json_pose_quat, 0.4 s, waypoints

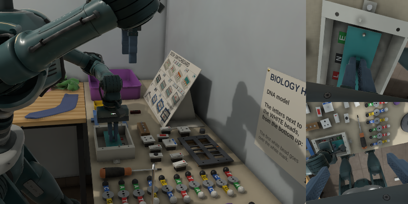R 349 -50 389, 0 0 -100, 0 -100 0, 110. L 318 98 46, 1 0 -100, -100 0 -1, 7. Base. Camera 203 -884 562, 24 90 -35, 97 -25 4
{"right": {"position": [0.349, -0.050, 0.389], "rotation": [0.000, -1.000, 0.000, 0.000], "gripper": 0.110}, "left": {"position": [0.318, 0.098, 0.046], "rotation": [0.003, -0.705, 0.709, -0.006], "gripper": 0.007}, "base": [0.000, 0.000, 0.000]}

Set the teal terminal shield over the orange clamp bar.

{"left": {"position": [0.318, 0.098, 0.044], "rotation": [0.005, -0.705, 0.709, 0.000], "gripper": 0.022}}
